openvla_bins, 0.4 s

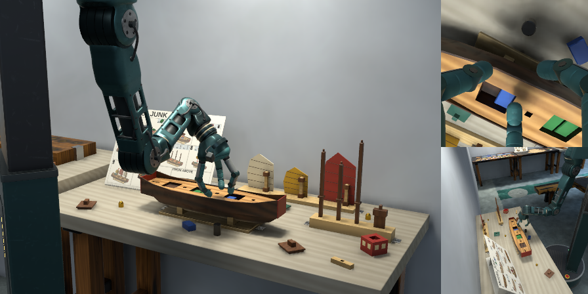R -1 120 1661, 17 96 23, -81 0 58, 53, tips 0 -34 152, 30 18 153, -30 18 152. Base. Camera 1377, 0 -97 -24

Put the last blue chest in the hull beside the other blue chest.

90 144 111 122 76 140 71 128 134 127 123 125 126 133 125 127 128 128 128
